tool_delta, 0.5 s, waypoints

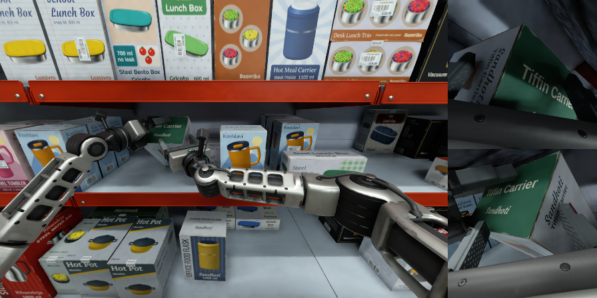R -151 143 473, -56 -23 80, 82 0 58, 87. L -235 115 528, 40 -2 92, 77 -54 -35, 110. Camera 1366, 0 34 94, 100 0 0

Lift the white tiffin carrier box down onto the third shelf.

R505476497505500501498 L492516487502502499500
